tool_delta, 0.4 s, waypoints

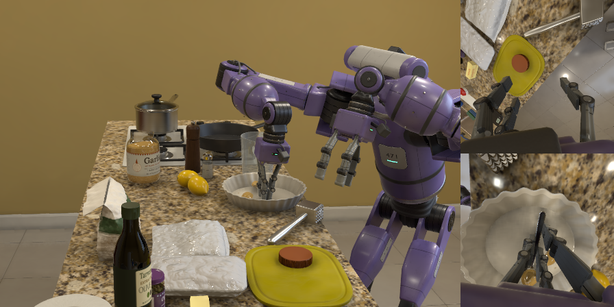R 121 626 1711, -9 100 0, -99 -9 -14, 9. L 277 472 1404, -27 94 -22, 55 33 77, 96. Camera 660, 1 28 96, 100 -2 0

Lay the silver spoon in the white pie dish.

R500500503500500500519
